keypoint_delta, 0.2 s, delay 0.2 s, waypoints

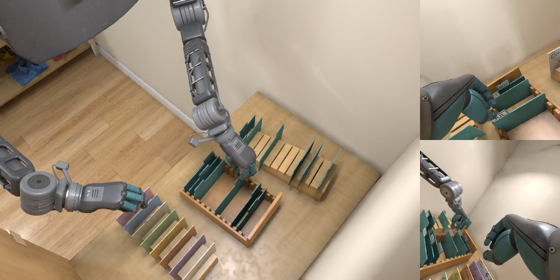R -228 763 284, 50 86 0, 86 -50 1, 10, tips 15 34 124, 24 59 125, 6 59 126, -10 40 66. L 34 913 429, 5 100 -8, -80 9 60, 8, tips 15 -35 124, 24 -59 126, 6 -59 125, -10 -41 65. Base. Camera 1063, -6 86 51, 100 7 0

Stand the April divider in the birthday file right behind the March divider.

R500500499504498502497503502t500501500i500500500m500500500r500500500 L500481500504499499497500504t500500500i500500500m500500500r500500499 B500500500
